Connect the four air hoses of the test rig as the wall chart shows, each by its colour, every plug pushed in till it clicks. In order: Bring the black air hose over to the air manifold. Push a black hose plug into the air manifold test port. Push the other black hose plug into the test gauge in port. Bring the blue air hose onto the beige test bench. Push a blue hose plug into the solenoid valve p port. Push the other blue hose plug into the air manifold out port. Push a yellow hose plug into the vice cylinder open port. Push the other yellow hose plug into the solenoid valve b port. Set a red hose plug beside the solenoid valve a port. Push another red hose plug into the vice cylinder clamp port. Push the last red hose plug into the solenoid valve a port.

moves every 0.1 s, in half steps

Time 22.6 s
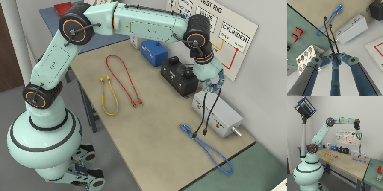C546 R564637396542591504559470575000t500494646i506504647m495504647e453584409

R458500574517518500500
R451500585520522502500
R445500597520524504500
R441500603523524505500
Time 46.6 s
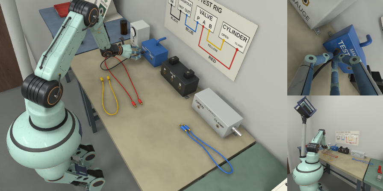C546 R498716554578543546562454436002t500486645i502501638m489505645e437613485

R505504502
hold
Rm504498498
hold
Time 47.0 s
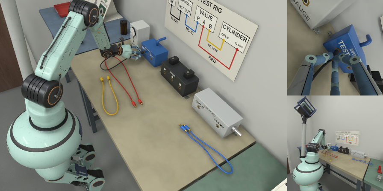C546 R497716554578542546562454436002t500486645i502501639m490505645e437613485

Ri505503504
R505504502
R503502501
R502500499
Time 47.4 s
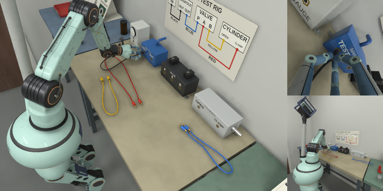C546 R497716554578542546562454436002t500486645i502501639m490506645e437613485

R502498499
R504498501
R508498504
R510498505i503503503m503497498
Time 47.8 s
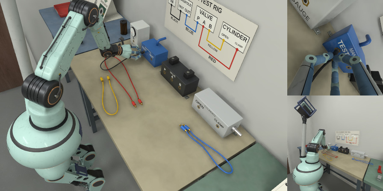C546 R497716554578542546562454436002t500486645i502501639m490505645e437613485

R513498506
R516500509
R518502511
R520502510
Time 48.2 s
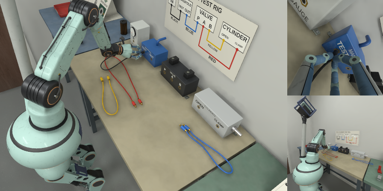C546 R498715554578542546562454436002t500486645i501500639m489505645e437613485

R521504512i506504505m505499498
R522504514
hold
R513502508
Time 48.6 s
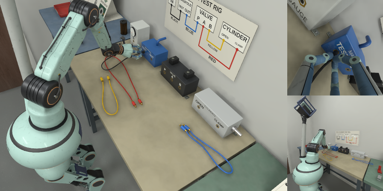C546 R499715555578543546562455436002t500486645i501500638m489505644e438613485

R508502504
R504504499
R499504496
R497504497
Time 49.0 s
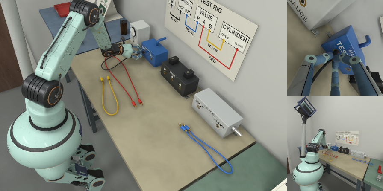C546 R499715554578542546562455436002t500486645i502501640m490506644e438613485

R497502499i503502502m504497498
Rt500504499m505496498
Rt500505498i501501501m505496497
Rt500506498i500500501m506495497
hold
R499500498t500501499i504503502m501498499
Rt500496500i510507504m494502501
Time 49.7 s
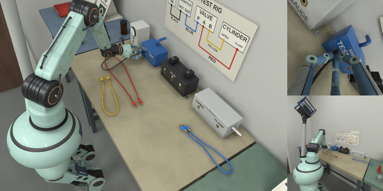C546 R498715554578542546562454436002t500487645i504502641m492506645e437613485

Rt500494501i513508505m491504502
Rt500494501i514509505m490504502
Rt500496501i507504502m494503501
Rm498501501
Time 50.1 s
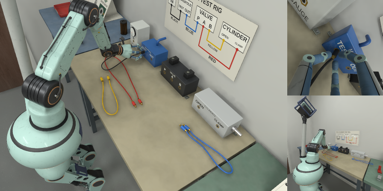C546 R498716554578542546562454436023t500480646i517510646m483510646e437613485

hold
R497498499
R495496498
R492492496
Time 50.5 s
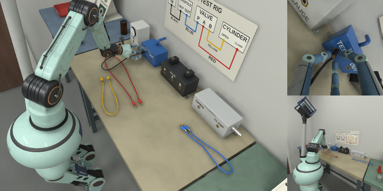C546 R497715553578542546562454436024t500480646i518510646m483510647e437612484

R489482493t500501500
R484470491t500498500i502501500m498501499
R476462485
R466458488499496503500m498501500
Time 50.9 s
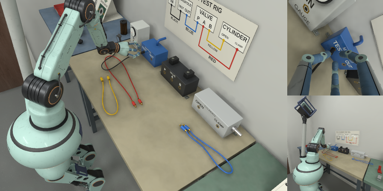C546 R493708551578542546563455437027t500478647i519511646m481511646e434607482

R453458504498488505500
R441464518496478506500
R438470528494472508500
R440478534493470509500
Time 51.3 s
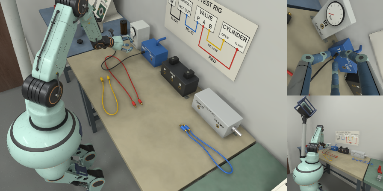C546 R480701556567548557574456450029t500478647i520511646m481511647e429597476

R444488539491466510500
R450498539491466510500
R456506538490466508500
R457514540490466508500
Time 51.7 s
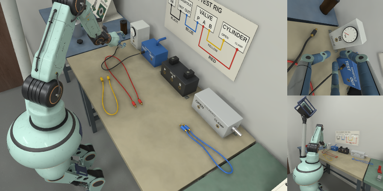C546 R468701565548556568587458473029t500478647i520511646m481511647e428594473

R457522540490466508500
R461532539490468508500
R466538535489470506500
R472542529491476503500
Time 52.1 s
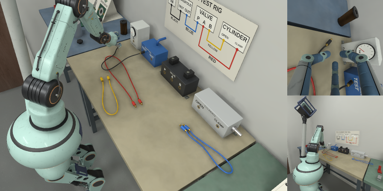C546 R459709573529564571592461497029t500478647i520511646m481511647e429598476

R477538521494482502500
R484530514497488503500
R492516507499494503500
hold
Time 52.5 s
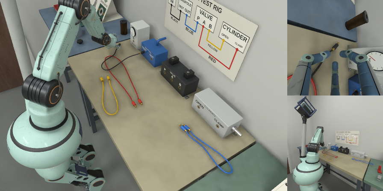C546 R456714575523566572592462505029t500478647i520511646m481511647e430602480

R500500500500498500500
hold
hold
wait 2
R507506519
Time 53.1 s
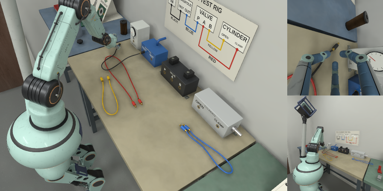C546 R456714575523566572592462505029t500478647i520511646m481511647e430602480

R513512538500498500500
R517518549500494500500
R518520551500492500500
R514524542500492500500
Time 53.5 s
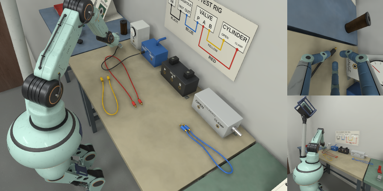C546 R459717584521566572592462508029t500478647i520511646m481511647e432610485

R509528526
R505524513
R501520504
R500516500
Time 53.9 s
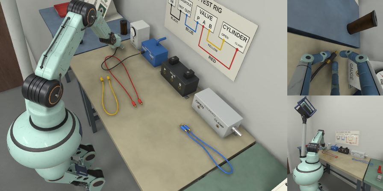C546 R461723589519566573592462511029t500478647i520511646m481511647e434615488

R499516498t500503500i497498500m503498500
R499512498t500503499i496498499m505497498
R500514500t500505498i492496497m508495496
Rt500507498i489494495m511493495
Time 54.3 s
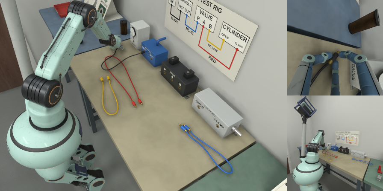C546 R460725589518565573592462510018t500484644i516509645m486509645e434617489

R502510499t500505499m508494496
Ri495497498
Rt500503499m507492496
hold
Rm506491496
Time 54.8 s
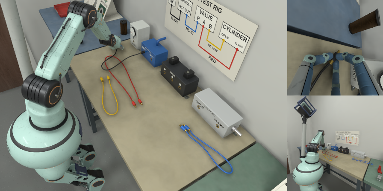C546 R460725589518565574592462510011t500486644i509505643m488510645e434617489

hold
R502502499502500499500
R501496497506500498500
R501488497513500495500
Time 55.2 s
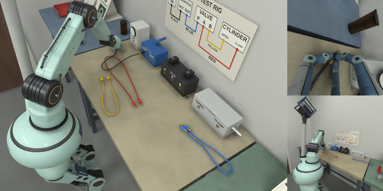C546 R461725589519564574592462510011t500485644i509505642m488509645e434617489

R501480496519500493500i500501501m504493498
R500476494523500494500t500503499i503502502m501494499
R499472496523500494500t500502499m500495499
R499468498521500495500t500501500i503502502
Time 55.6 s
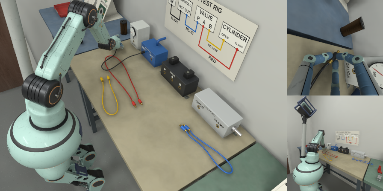C546 R461719588521550584590457503013t500484645i510506644m487508646e435616488

R499468498518500496500i503501501m500496499
R499480498509500497500m501497499
R500492500504500499500t500504499i500499500m502497499
hold
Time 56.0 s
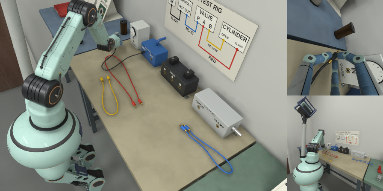C546 R461714588522542588589455499015t500483646i512507645m486508646e435614487

hold
R502498499500508500500m504496498
R506496498500516500500
R509494497500522500500t500504499i498500500
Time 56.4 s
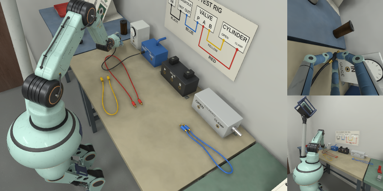C546 R461714588526542587589455496014t500484646i511506645m486508646e433614487

R511492496500530500500
R509490497500534500500t500505498i498499499m504495498
R509492497498536501500t500505497i497498498m506494497
R509492495498538501500t500506497i497498498m507493496
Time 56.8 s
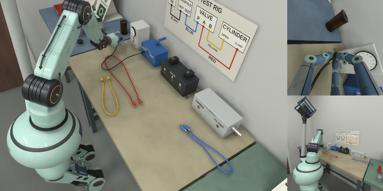C546 R464712587547543578585455474012t500485646i509505644m486509646e428613489

R507492495499538503500t500507497i496498498m508492495
R508496497495538504500t500508497i496498498m509491495
R510498499494536506500t500509496i496497497m510490494
R514502497491534511500
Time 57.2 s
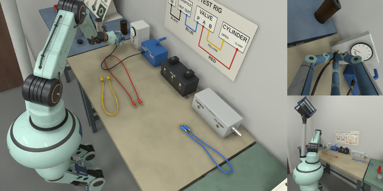C546 R467711585565546561576456452009t500485646i507504642m488509646e422614492

R522506497490532514500i497498498
R527510499488524519500t500508496i499500500m508490494
R529514498488514521500t500509496i498500500m509489494
R527514497489508518500m509489493
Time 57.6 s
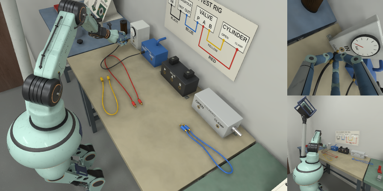C546 R473713584567559544572461443008t500485646i506503642m488509646e422617493

R520510495492504513500t500507496i500501500m507490494
R509506497t500506497i503502502m505491496
R502502499499500503500
R500500500
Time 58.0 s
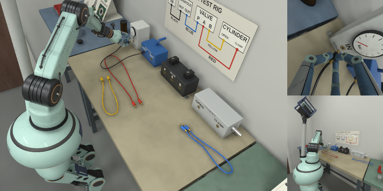C546 R475715584564565541574463443010t500485645i508505643m488509646e424617493

Ri499500500
R502500499t500505498i501501500m503492497
Rt500504499i502501501m502493498
Rt500504498
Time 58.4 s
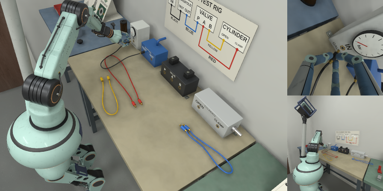C546 R476715584564565541574463443011t500485646i509506644m487509646e425617493

Ri501500500m502494498
hold
Rm503494497
hold
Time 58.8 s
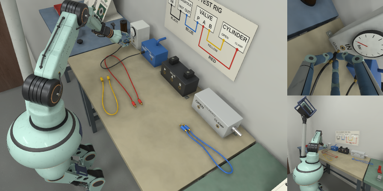C546 R476715584564565541574463443012t500485645i510506644m487509647e425617493

hold
hold
hold
R501498502494506502500
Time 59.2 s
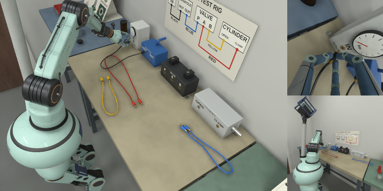C546 R476715584564566540573463443012t500485645i510506644m486509646e425617493

R503498503486512503500
R502498506484514501500
R499498504485514501500
R499500503490508501500i499499500m504493497
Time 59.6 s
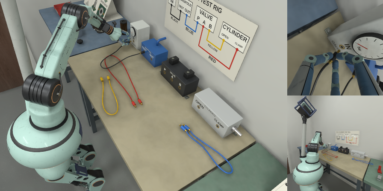C546 R476715584566570526568458440012t500485645i510506644m486509646e423622496

R500500500496504501500i501501500
R502500499498502501500i499499500
Ri501501500m504494497
hold
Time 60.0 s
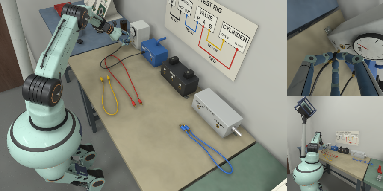C546 R476715584566571524568457440012t500485645i510506644m486509646e423624496

hold
Ri499500500m504493497
Ri499499500m504494498
hold
